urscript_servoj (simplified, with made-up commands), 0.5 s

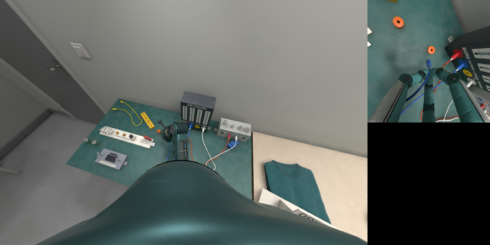R joints 1 5 116 31 -101 87, 475 27 896, 41 -16 -90, 6 -98 20, 1, tips 0 -8 155, 10 6 155, -5 3 155. Torso joints 716. Base. Camera 100 -5 1598, 55 -4 -83, -7 -100 0
servoj([0.0171, 0.0793, 2.0323, 0.5471, -1.7638, 1.5107])
rq_move(254)
set_thumb([0.000, -0.008, 0.155])
set_index([0.010, 0.006, 0.155])
set_middle([-0.005, 0.003, 0.155])
set_torso([0.716])
set_base([0.000, 0.000, 0.0000])

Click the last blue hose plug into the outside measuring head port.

servoj([0.0165, 0.0799, 2.0308, 0.5464, -1.7629, 1.5114])
rq_move(193)
set_thumb([0.000, 0.024, 0.134])
set_index([-0.026, -0.015, 0.124])
set_middle([0.030, -0.017, 0.123])
